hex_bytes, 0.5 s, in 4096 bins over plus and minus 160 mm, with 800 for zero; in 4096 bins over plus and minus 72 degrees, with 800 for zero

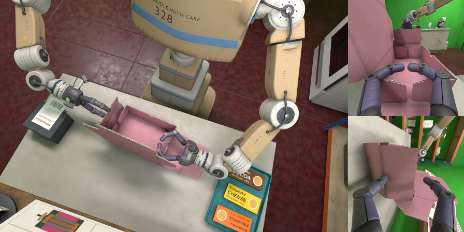R -193 726 286, 89 27 -38, 25 -96 -11, 80, tips 0 -49 146, 0 48 146. L -8 777 201, -92 4 38, 38 -1 92, 5, tips 0 11 129, 0 -10 130. Base. Camera 854, 6 93 36, 100 -6 0

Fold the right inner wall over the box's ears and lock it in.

7FD77389D7298018045F2800800800800800800800800800800800800F69800800800800800800800800800
